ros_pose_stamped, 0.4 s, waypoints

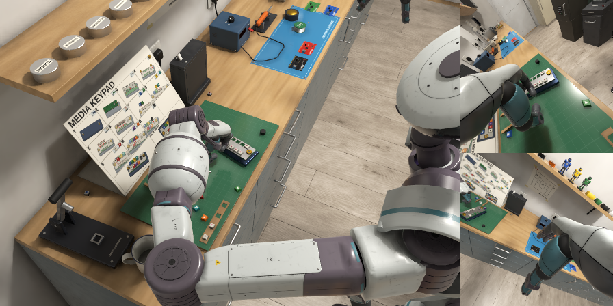R 327 -561 405, 0 0 -100, 100 -9 0, 119, tips 21 -14 152, 30 130 154, 6 130 155. L 660 -58 73, 1 5 -100, 14 99 5, 10, tips 25 -37 133, 26 -80 135, 8 -54 93. Camera 261 696 1097, 27 -58 -77, -90 -43 1
right_pose: {position: {x: 0.3269, y: -0.5611, z: 0.4048}, orientation: {x: 0.739, y: 0.674, z: 0.002, w: 0.000}}
right_gripper: {position: 0.1190}
right_thumb: {thumb_x: 0.0213, thumb_y: -0.0136, thumb_z: 0.1519}
right_index: {index_x: 0.0299, index_y: 0.1296, index_z: 0.1536}
right_middle: {middle_x: 0.0058, middle_y: 0.1303, middle_z: 0.1545}
left_pose: {position: {x: 0.6605, y: -0.0580, z: 0.0731}, orientation: {x: 0.068, y: 0.997, z: 0.026, w: 0.004}}
left_gripper: {position: 0.0101}
left_thumb: {thumb_x: 0.0245, thumb_y: -0.0367, thumb_z: 0.1330}
left_index: {index_x: 0.0263, index_y: -0.0801, index_z: 0.1351}
left_middle: {middle_x: 0.0085, middle_y: -0.0543, middle_z: 0.0926}

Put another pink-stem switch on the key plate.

right_pose: {position: {x: 0.3265, y: -0.5613, z: 0.4048}, orientation: {x: 0.739, y: 0.674, z: 0.001, w: 0.000}}
right_thumb: {thumb_x: 0.0212, thumb_y: -0.0135, thumb_z: 0.1519}
right_index: {index_x: 0.0300, index_y: 0.1295, index_z: 0.1536}
left_pose: {position: {x: 0.7312, y: 0.0707, z: 0.0725}, orientation: {x: 0.013, y: 1.000, z: 0.027, w: 0.002}}
left_gripper: {position: 0.0108}
left_thumb: {thumb_x: 0.0245, thumb_y: -0.0366, thumb_z: 0.1335}
left_index: {index_x: 0.0264, index_y: -0.0799, index_z: 0.1350}
left_middle: {middle_x: 0.0085, middle_y: -0.0542, middle_z: 0.0922}
